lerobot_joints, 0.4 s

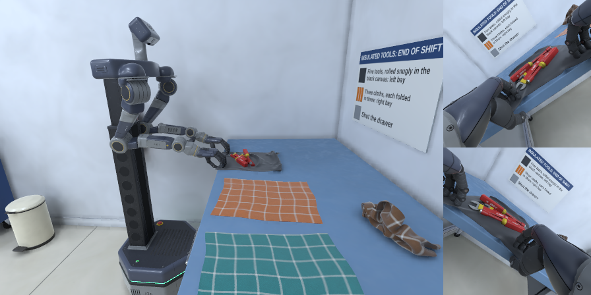R joints 29 -30 -34 109 -9 -19 -6, 423 -90 823, 46 7 -89, 88 7 46, 23, tips 16 32 123, 21 68 125, 4 71 125, -13 66 122, -28 68 110. L joints 27 -30 -31 109 -4 -18 -10, 422 101 822, 46 -7 -88, -88 6 -47, 32, tips 16 -25 124, 21 -70 125, 4 -74 126, -13 -69 122, -28 -71 109. Torso joints 602. Base. Camera 587 -1226 1282, -12 95 -30, 99 12 -4
{"right_j1.pos": 28.5, "right_j2.pos": -30.1, "right_j3.pos": -33.9, "right_j4.pos": 108.5, "right_j5.pos": -9.2, "right_j6.pos": -18.7, "right_j7.pos": -6.0, "right_grip.pos": 24, "right_thumb_x.pos": 15.7, "right_thumb_y.pos": 31.9, "right_thumb_z.pos": 122.6, "right_index_x.pos": 20.9, "right_index_y.pos": 67.7, "right_index_z.pos": 124.8, "right_middle_x.pos": 3.8, "right_middle_y.pos": 71.3, "right_middle_z.pos": 124.7, "right_ring_x.pos": -12.6, "right_ring_y.pos": 66.3, "right_ring_z.pos": 122.1, "right_little_x.pos": -27.8, "right_little_y.pos": 67.5, "right_little_z.pos": 109.6, "left_j1.pos": 27.1, "left_j2.pos": -30.3, "left_j3.pos": -30.9, "left_j4.pos": 108.9, "left_j5.pos": -4.2, "left_j6.pos": -17.9, "left_j7.pos": -10.0, "left_grip.pos": 33, "left_thumb_x.pos": 15.5, "left_thumb_y.pos": -25.3, "left_thumb_z.pos": 124.2, "left_index_x.pos": 21.3, "left_index_y.pos": -69.8, "left_index_z.pos": 125.4, "left_middle_x.pos": 4.0, "left_middle_y.pos": -74.0, "left_middle_z.pos": 125.8, "left_ring_x.pos": -12.6, "left_ring_y.pos": -68.7, "left_ring_z.pos": 122.0, "left_little_x.pos": -27.7, "left_little_y.pos": -70.7, "left_little_z.pos": 109.4, "t1.pos": 601.5, "forward.pos": 0.0, "left.pos": 0.0, "turn_left.pos": 0.0}

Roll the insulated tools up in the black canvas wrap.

{"right_j1.pos": 24.1, "right_j2.pos": -32.6, "right_j3.pos": -29.4, "right_j4.pos": 105.8, "right_j5.pos": -8.2, "right_j6.pos": -6.8, "right_j7.pos": -6.9, "right_grip.pos": 18, "right_thumb_x.pos": 14.7, "right_thumb_y.pos": 30.3, "right_thumb_z.pos": 124.1, "right_index_x.pos": 20.9, "right_index_y.pos": 63.2, "right_index_z.pos": 125.3, "right_middle_x.pos": 3.8, "right_middle_y.pos": 65.6, "right_middle_z.pos": 125.0, "right_ring_x.pos": -12.6, "right_ring_y.pos": 64.5, "right_ring_z.pos": 121.1, "right_little_x.pos": -27.9, "right_little_y.pos": 65.3, "right_little_z.pos": 109.6, "left_j1.pos": 21.0, "left_j2.pos": -32.4, "left_j3.pos": -25.7, "left_j4.pos": 106.2, "left_j5.pos": -2.0, "left_j6.pos": -6.2, "left_j7.pos": -10.8, "left_grip.pos": 21, "left_thumb_x.pos": 15.3, "left_thumb_y.pos": -29.8, "left_thumb_z.pos": 124.2, "left_index_x.pos": 21.3, "left_index_y.pos": -63.2, "left_index_z.pos": 124.7, "left_middle_x.pos": 3.9, "left_middle_y.pos": -65.8, "left_middle_z.pos": 124.9, "left_ring_x.pos": -12.6, "left_ring_y.pos": -64.3, "left_ring_z.pos": 122.0, "left_little_x.pos": -27.4, "left_little_y.pos": -66.4, "left_little_z.pos": 109.4, "t1.pos": 601.3, "forward.pos": 0.0, "left.pos": 0.0, "turn_left.pos": 0.0}
